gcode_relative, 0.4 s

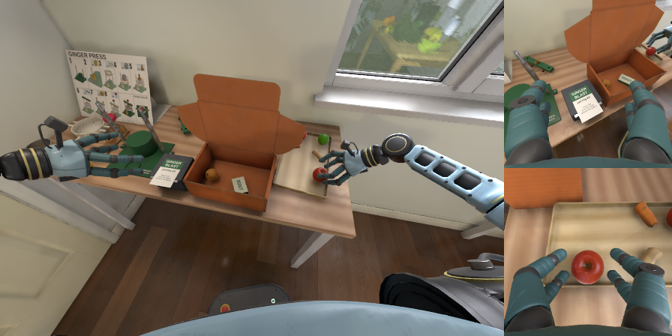R 475 -329 58, 30 61 -73, 90 -45 0, 59, tips 18 -37 131, 19 39 131, -19 38 131, -19 -38 131. L 485 269 236, 58 -64 -50, -74 -67 0, 112, tips 19 66 131, 19 -66 131, -19 -66 131, -19 66 131. Base. Camera 127 -11 567, 61 -9 -78, -15 -99 0

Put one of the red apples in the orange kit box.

T1 G91 G1 X1.3 Y2.8 Z-16.1 A0.0 B0.0 C0.0 S44.7
T1 M100 (thumb) 0.0 5.6 0.0
T1 M100 (index) 0.0 -5.5 0.0
T1 M100 (middle) 0.0 -5.1 0.0
T1 M100 (ring) 0.0 5.1 0.0
